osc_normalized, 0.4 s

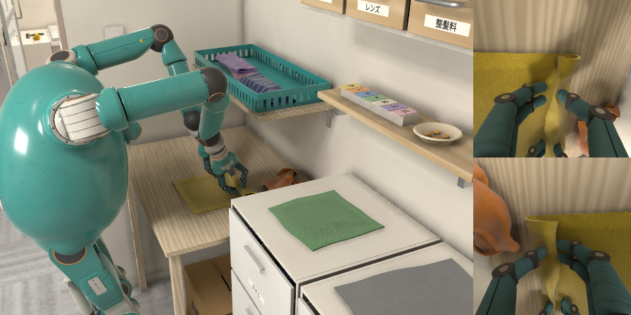R 500 -34 35, 42 2 -91, -91 1 -42, 16, tips 0 -17 146, 12 16 146, -12 16 147. L 498 101 35, 41 -3 -91, 91 1 41, 16, tips 0 17 146, 12 -16 147, -12 -16 147. Base. Camera -68 -1414 868, 34 83 -43, 92 -39 -3

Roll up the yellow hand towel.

[-0.066, 0.002, -0.006, 0.002, 0.105, 0.000, 0.71, 0.000, 0.000, 0.000, 0.000, 0.000, 0.000, 0.000, 0.006, 0.000, -0.066, -0.001, -0.006, 0.001, 0.098, 0.001, 0.71, 0.000, 0.000, 0.000, 0.000, -0.006, 0.000, 0.000, -0.007, 0.000, 0.000, 0.000, 0.000]
